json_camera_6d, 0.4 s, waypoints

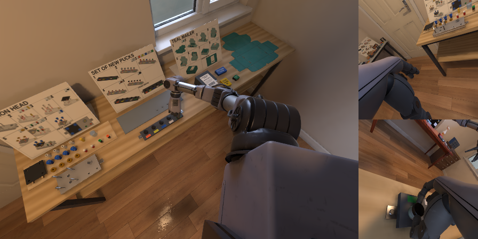R -26 -37 964, -17 45 87, 9 89 -44, 13, tips 15 27 108, 22 64 108, 5 45 63, -12 43 56, -28 40 51. L -233 591 463, 0 45 89, 97 22 -11, 96, tips 15 12 123, 26 -105 124, 5 -106 125, -16 -106 122, -40 -102 103. Base. Camera 865, 0 -45 -89
{"right": {"position": [-0.026, -0.037, 0.964], "rotation": [0.981, -0.001, 0.195, 0.089, 0.892, -0.443], "gripper": 0.013, "thumb": [0.015, 0.027, 0.108], "index": [0.022, 0.064, 0.108], "middle": [0.005, 0.045, 0.063], "ring": [-0.012, 0.043, 0.056], "little": [-0.028, 0.040, 0.051]}, "left": {"position": [-0.233, 0.591, 0.463], "rotation": [0.250, -0.866, 0.433, 0.968, 0.224, -0.112], "gripper": 0.096, "thumb": [0.015, 0.012, 0.123], "index": [0.026, -0.105, 0.124], "middle": [0.005, -0.106, 0.125], "ring": [-0.016, -0.106, 0.122], "little": [-0.040, -0.102, 0.103]}, "base": [0.000, 0.000, 0.000]}

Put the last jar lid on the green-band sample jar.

{"right": {"position": [-0.024, -0.035, 0.966], "rotation": [0.996, -0.081, 0.041, 0.091, 0.893, -0.441], "gripper": 0.000, "thumb": [0.016, 0.033, 0.106], "index": [0.023, 0.058, 0.106], "middle": [0.005, 0.044, 0.063], "ring": [-0.012, 0.043, 0.056], "little": [-0.027, 0.039, 0.051]}, "left": {"position": [-0.233, 0.591, 0.462], "rotation": [0.250, -0.866, 0.433, 0.968, 0.224, -0.111], "gripper": 0.096, "thumb": [0.015, 0.012, 0.123], "index": [0.026, -0.105, 0.124], "middle": [0.005, -0.106, 0.125], "ring": [-0.016, -0.106, 0.122], "little": [-0.040, -0.102, 0.103]}, "base": [0.000, 0.000, 0.000]}
